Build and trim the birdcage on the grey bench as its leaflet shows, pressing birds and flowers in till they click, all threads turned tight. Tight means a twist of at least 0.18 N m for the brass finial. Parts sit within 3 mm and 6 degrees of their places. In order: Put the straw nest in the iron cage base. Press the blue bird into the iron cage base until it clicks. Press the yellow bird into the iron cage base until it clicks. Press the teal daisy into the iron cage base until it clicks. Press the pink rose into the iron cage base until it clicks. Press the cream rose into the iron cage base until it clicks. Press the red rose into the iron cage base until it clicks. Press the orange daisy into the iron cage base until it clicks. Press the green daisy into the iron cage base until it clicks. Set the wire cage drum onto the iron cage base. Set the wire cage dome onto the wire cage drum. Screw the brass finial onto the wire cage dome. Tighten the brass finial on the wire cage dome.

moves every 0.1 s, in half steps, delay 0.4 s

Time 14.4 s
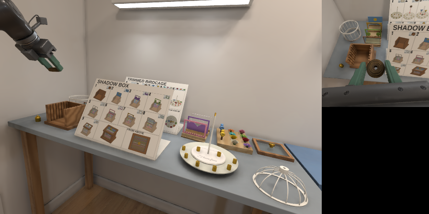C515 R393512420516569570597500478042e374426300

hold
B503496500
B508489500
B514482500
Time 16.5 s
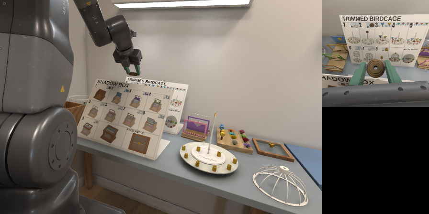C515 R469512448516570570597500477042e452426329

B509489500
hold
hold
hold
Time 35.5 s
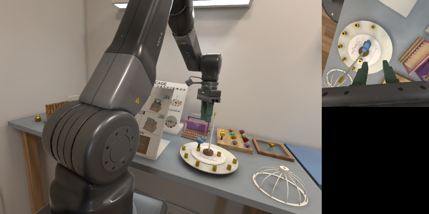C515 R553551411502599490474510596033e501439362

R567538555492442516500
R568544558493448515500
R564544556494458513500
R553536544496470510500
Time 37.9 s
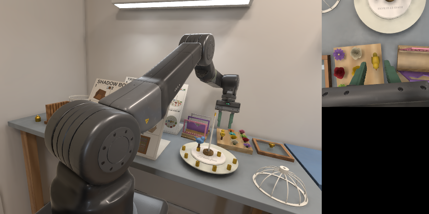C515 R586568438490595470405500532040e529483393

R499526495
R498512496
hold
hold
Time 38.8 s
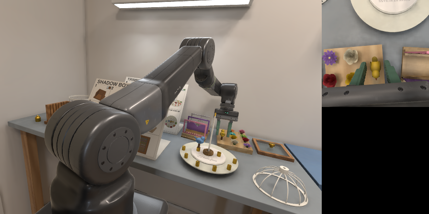C515 R585578436490595470405500531040e529486394

hold
hold
hold
R498480499
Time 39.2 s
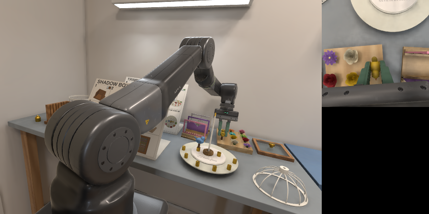C515 R585578436491595470405501531020e529486394

R497464498500502500500
R495458497500510500500
R494462494500522500500
R491470485500540500500
R482482472500554500500
R477486460502560501500
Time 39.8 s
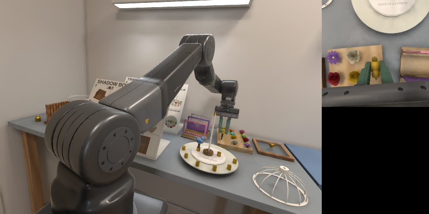C515 R585574436490595471406501533020e529484393

R475488452502562501500
R472490443500562500500
R469492436500562500500
R465494427500562500500
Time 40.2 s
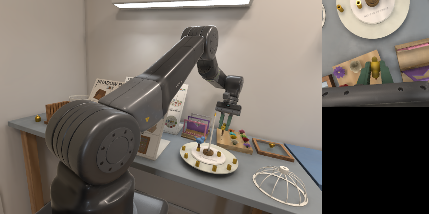C515 R583569433483595474418501557020e529478389

R463494419500562500500
R466494425500562500500
R471496436500562500500
R472498438499560502500
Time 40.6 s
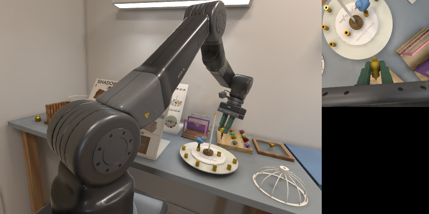C515 R576567419472595488459500591020e529466379

R472496438500556500500
R477496446500544500500
R483496459500530500500
R490498478500516500500
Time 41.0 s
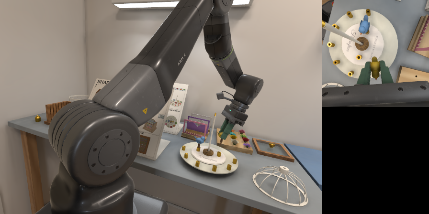C515 R569567403470595502506500600020e526453366

hold
hold
hold
R497504501
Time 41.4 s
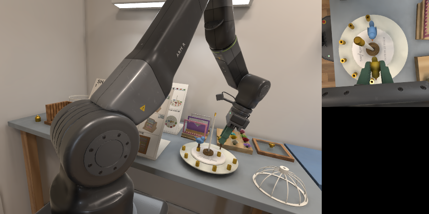C515 R565566393471595511535500594020e522446356

R496512502
R497518501
R497520498
R497520498
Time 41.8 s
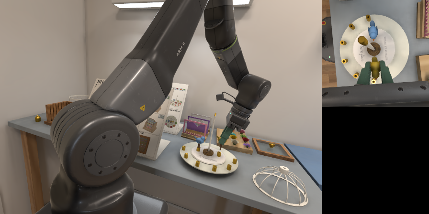C515 R565566393471595511536500593020e522445356

R498518499
R498516499
R498514499
R498516499
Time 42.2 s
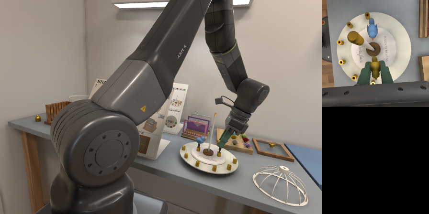C515 R565570393471595511536500593020e524447357

hold
hold
R497504501
R497496501
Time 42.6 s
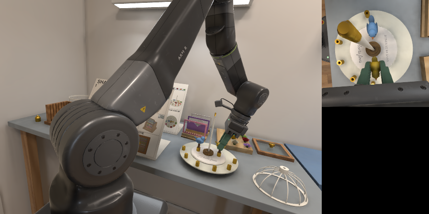C515 R565572393471595511536500593020e525448358

R497494501
hold
hold
R498496499
R498498499500500500513
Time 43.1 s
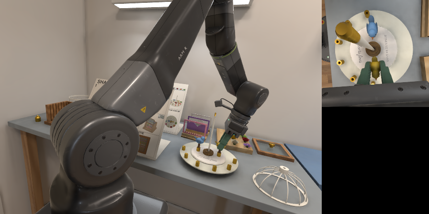C515 R565572393471595511536500593020e525448358

hold
hold
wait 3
R502482497
R509462496502504501500
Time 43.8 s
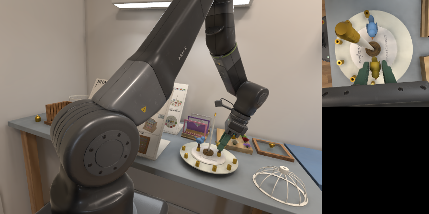C515 R565572393471595511536500593028e525448358

R521444508508522502500
R533436527511540505513
R543450552515550507500
R548472574516556508500
R545490579518558509500
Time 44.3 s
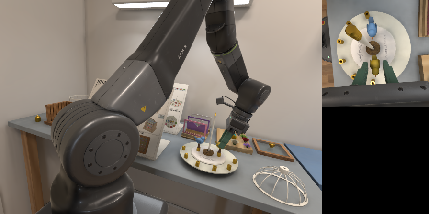C515 R566569393471595512537500593033e524446357

R541498574518556509500
R539504571518558509500
R541510572517558506500
R542518573517558506500
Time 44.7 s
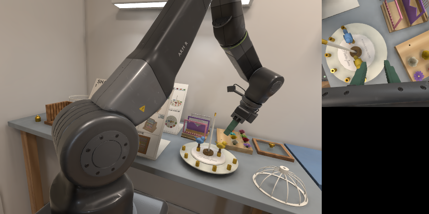C515 R575559404475592531568494573046e525446354

R546524578519558507500
R549530581516556508500
R550534582515552507500
R549536581516546505500
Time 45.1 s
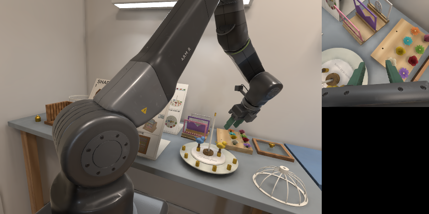C515 R585560420487585551593492537046e528449357

R543536575512540503500
R535530559508530502500
R523520540506520501500
R510510518
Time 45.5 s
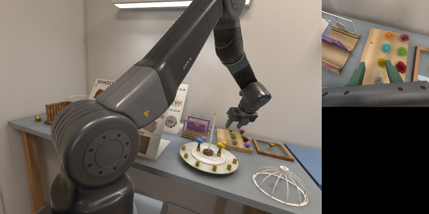C515 R595565435504579562600495500046e533457365

hold
R498498499501500498500
hold
R498502499
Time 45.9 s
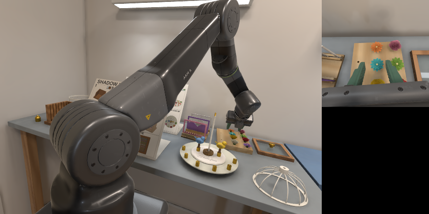C515 R605573451519574565596500472046e535466373

R501516503
R502530508501502498500
R501534510
R501528510
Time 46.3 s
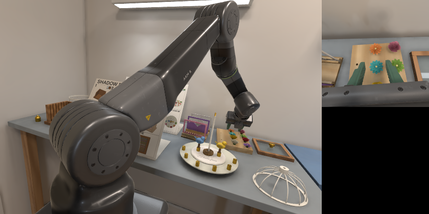C515 R605573451520573565596500471046e536467374

R500516504
R500504500
hold
R498498499500500500497
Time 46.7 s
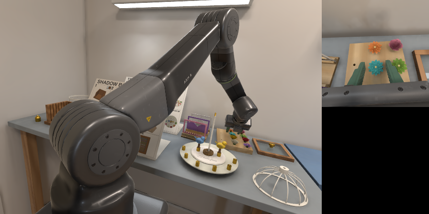C515 R606579453521573565595499470046e537471376

hold
R497498498
hold
R498496499500500500497
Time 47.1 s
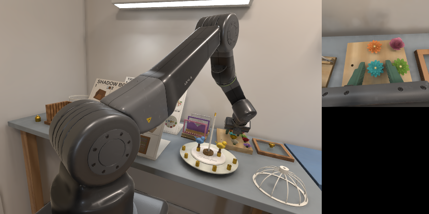C515 R606581454521573565595499470046e538473377

hold
R498498499500500500497
hold
R498498499500500500497
hold
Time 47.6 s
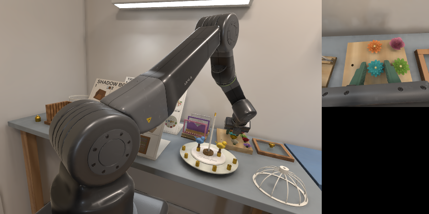C515 R606581454521573565595500470040e538473377

R497498498500500500497
hold
R498498499500500500497
hold
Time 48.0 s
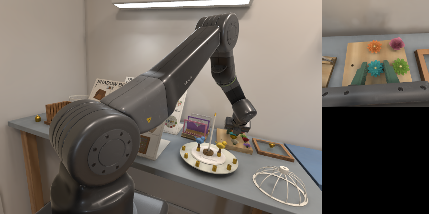C515 R606581454521573565595500470036e538473377

hold
R498480499
R497462498
R493446496
R485438493500498500500
R464432483500496500500
R440434468500496500500
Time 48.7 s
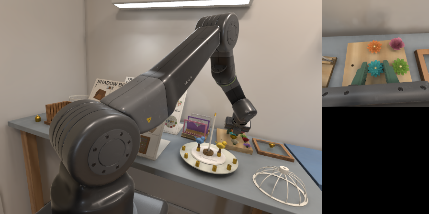C515 R607580454520573565595500470035e538472377

R423444460500496500500
R416454458500496500500
R412462456500496500500
R409466454500496500500
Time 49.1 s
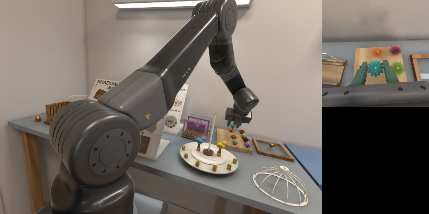C515 R604569453520573565596500471035e532463373

R409468454500496500500
R409468454500496500500
R410470455500494500500
R409470454499494502500
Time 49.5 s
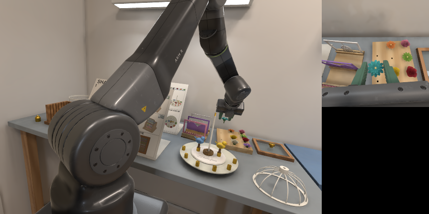C515 R585557443518573566597500474035e520448364

R410472452499496502500
R411472450500496500500
R410476448500494500500
R415484443
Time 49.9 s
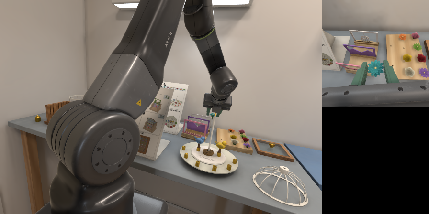C515 R568551434517573567597499476035e507437354

R425500435499494502500
R439520430499492502500
R465552439500492500500
R486578454500494500500
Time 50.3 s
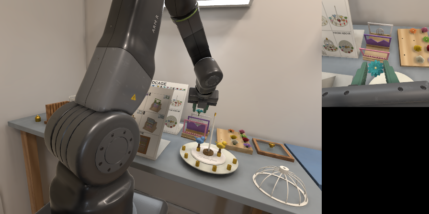C515 R546544423514573567598499480035e494429341

R496590472
R498590485500496500500
R500572493
R500550496
